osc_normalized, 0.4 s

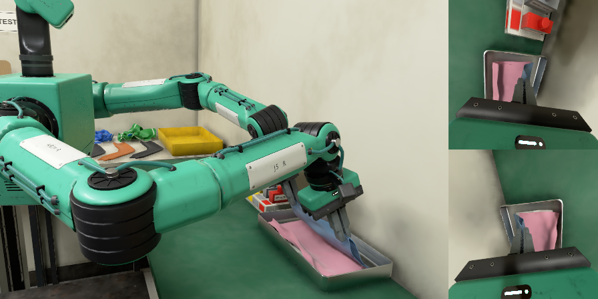R 727 -353 88, 39 8 -92, -89 -21 -40, 3. L 684 -168 86, 39 10 -92, 89 20 40, 3. Base. Camera 409 -997 428, 12 96 -25, 99 -11 2

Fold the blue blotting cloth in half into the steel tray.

[-0.107, -0.025, -0.111, -0.008, 0.085, -0.001, 0.96, -0.103, -0.023, -0.116, -0.024, 0.083, 0.000, 0.98, 0.000, 0.000, 0.000]
